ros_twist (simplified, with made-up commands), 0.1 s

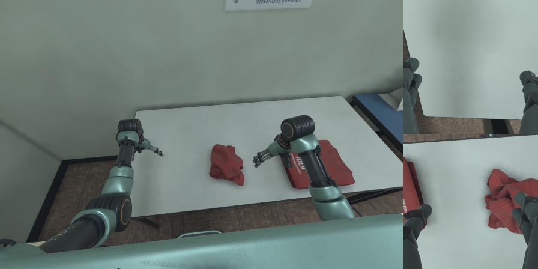R 402 -335 251, 0 0 -100, 0 100 0, 109, tips 0 -62 148, 12 64 148, -12 64 148. L 544 238 140, 0 0 -100, 0 -100 0, 126, tips 0 75 145, 12 -74 147, -12 -74 147. Base. Head -6 54. Camera 126 -8 879, 58 -6 -81, -10 -100 0

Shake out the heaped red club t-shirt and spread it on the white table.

right_twist: {linear: {x: 0.027, y: 0.162, z: -0.078}, angular: {x: 0.01, y: 0.01, z: -0.04}}
right_gripper: {position: 0.098}
right_thumb: {thumb_x: 0.000, thumb_y: 0.032, thumb_z: 0.000}
right_index: {index_x: 0.000, index_y: -0.034, index_z: 0.001}
right_middle: {middle_x: 0.000, middle_y: -0.034, middle_z: 0.001}
left_twist: {linear: {x: 0.000, y: 0.000, z: 0.000}, angular: {x: 0.00, y: 0.00, z: 0.00}}
left_gripper: {position: 0.126}
left_thumb: {thumb_x: 0.000, thumb_y: 0.000, thumb_z: 0.000}
left_index: {index_x: 0.000, index_y: 0.000, index_z: 0.000}
left_middle: {middle_x: 0.000, middle_y: 0.000, middle_z: 0.000}
cmd_vel: {linear: {x: 0.000, y: 0.000}, angular: {z: 0.00}}
head: {pan: 0.00, tilt: 0.00}
